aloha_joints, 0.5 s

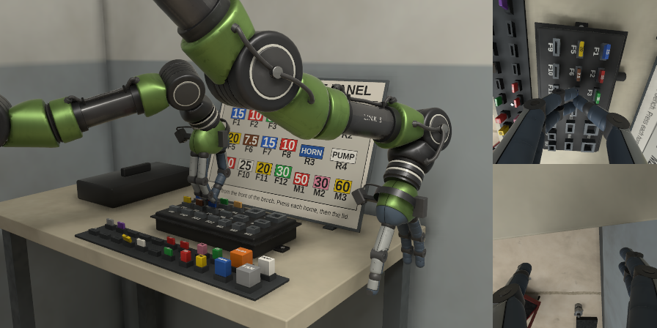R joints 18 38 40 -13 -116 -19, 569 -399 5, 0 0 -100, 100 0 0, 126, tips 0 -75 146, 12 74 147, -12 74 147. L joints -33 10 95 -23 -71 -145, 527 -21 79, 0 0 -100, 100 3 0, 0, tips 0 6 145, 12 -5 146, -12 -5 146. Torso joints 753. Base. Camera -225 -773 376, 73 64 -22, 66 -75 -1
[-0.578, 0.179, 1.651, -0.400, -1.246, -2.523, 0.00, 0.000, 0.006, 0.145, 0.012, -0.005, 0.146, -0.012, -0.005, 0.146, 0.309, 0.655, 0.699, -0.218, -2.019, -0.336, 1.00, 0.000, -0.075, 0.146, 0.012, 0.074, 0.147, -0.012, 0.074, 0.147, 0.753, 0.000, 0.000, 0.000]

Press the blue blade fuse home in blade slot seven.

[-0.576, 0.178, 1.626, -0.402, -1.222, -2.514, 0.00, 0.000, -0.017, 0.131, 0.012, 0.015, 0.136, -0.012, 0.014, 0.136, 0.309, 0.662, 0.687, -0.218, -2.014, -0.334, 1.00, 0.000, -0.075, 0.146, 0.012, 0.074, 0.147, -0.012, 0.074, 0.147, 0.752, 0.000, 0.000, 0.000]
